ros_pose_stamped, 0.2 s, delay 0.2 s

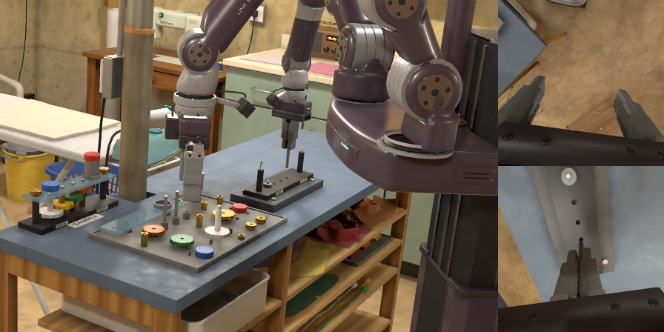R 120 -606 133, -1 1 -100, 79 -61 -1, 6. L 444 193 275, 0 0 -100, 0 100 0, 94. Base. Camera 551 1513 712, -15 -95 -29, -99 13 8
right_pose: {position: {x: 0.1204, y: -0.6059, z: 0.1326}, orientation: {x: -0.897, y: -0.443, z: 0.000, w: 0.006}}
right_gripper: {position: 0.0065}
left_pose: {position: {x: 0.4444, y: 0.1929, z: 0.2753}, orientation: {x: 0.000, y: -1.000, z: 0.000, w: 0.001}}
left_gripper: {position: 0.0940}
base: {forward: 0.0000, left: 0.0000, turn_left: 0.000}

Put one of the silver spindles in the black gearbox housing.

right_pose: {position: {x: 0.1160, y: -0.6103, z: 0.1133}, orientation: {x: -0.897, y: -0.443, z: 0.000, w: 0.005}}
right_gripper: {position: 0.0000}
left_pose: {position: {x: 0.4443, y: 0.1922, z: 0.2754}, orientation: {x: 0.000, y: -1.000, z: 0.000, w: 0.001}}
base: {forward: -0.0001, left: 0.0000, turn_left: 0.001}
